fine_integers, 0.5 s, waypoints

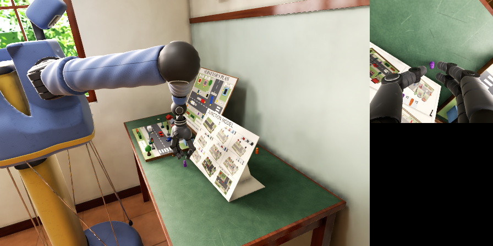R 565 -293 72, -1 0 -100, -52 85 0, 22, tips 0 -23 177, 15 22 178, -15 22 178. Base. Camera 199 -1271 702, 34 85 -39, 91 -41 -10
56500,-29343,7201,8469,-30190,-32,2232,0,-2294,17662,1517,2193,17834,-1517,2184,17826,0,0,0

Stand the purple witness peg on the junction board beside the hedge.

56727,-29450,2573,8524,-30320,-47,2179,0,-2300,17659,1517,2141,17830,-1517,2136,17817,1,2,1
